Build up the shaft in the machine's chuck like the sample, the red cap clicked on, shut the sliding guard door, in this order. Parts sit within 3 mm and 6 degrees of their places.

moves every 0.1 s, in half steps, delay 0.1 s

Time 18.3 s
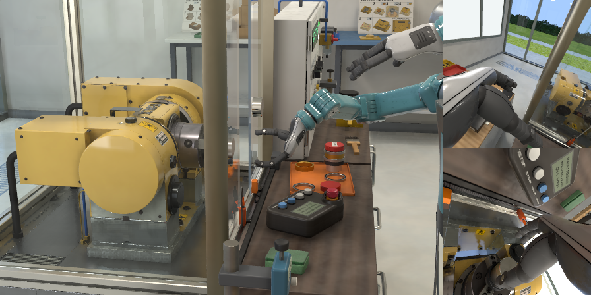C517 R529643712404520520501574432081t515499624i521595625m504595625e617629768 L576561575460560569585496552096t515512623i521394624m504394625e638593521

R563512550490504462500
R561514552490504462500
R560516553488506461500
R558516555488506461500
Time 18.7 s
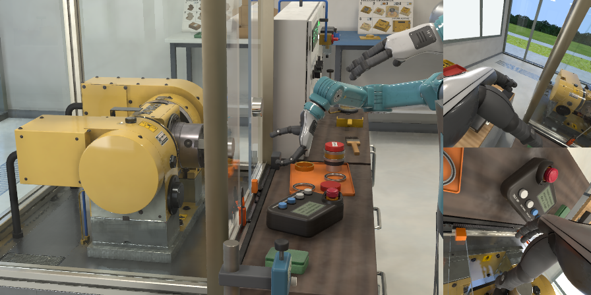C517 R543647722414547520518565427081t515499624i521595625m504595625e625623776 L576561576460560569585496552096t515512623i521394624m504394625e638593521

R557516556488504461500
R556516557487504462500
R553518557488504463500
R553518557490506462500
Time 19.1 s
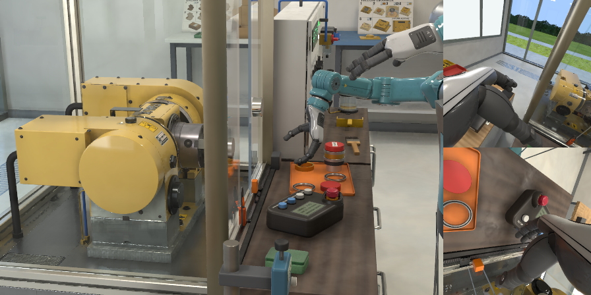C517 R556651734430570517532552421081t515499624i521595625m504595625e634618782 L576561575460560569585496552096t515512623i521394624m504394625e638593521

R553520557488506461500
R553520557490504462500
R551522559490504462500
R550522558488504463500
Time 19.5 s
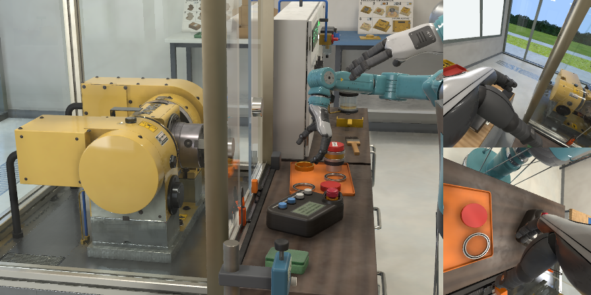C517 R568656746452587513541535416081t515499624i521595625m504595625e641615785 L576561575460560569585496552096t515512623i521394624m504394625e638593521

R550524558488504463500
R549526559490504462500
R547530558490504462500
R547532558490504462500
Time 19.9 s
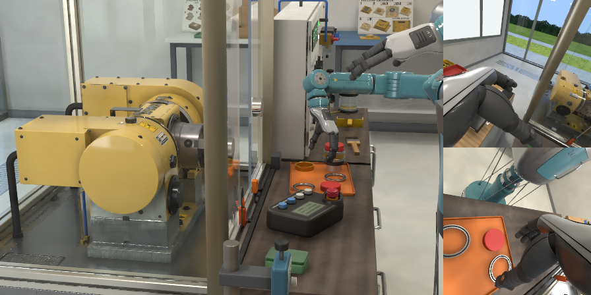C517 R580661758478597506546515412081t515499624i521595625m504595625e644614786 L576561575460560569585496552096t515512623i521394624m504394625e638593521

R550536560493504468500
R553544563496504476500
R546546553498502487500
R530542535500500494500
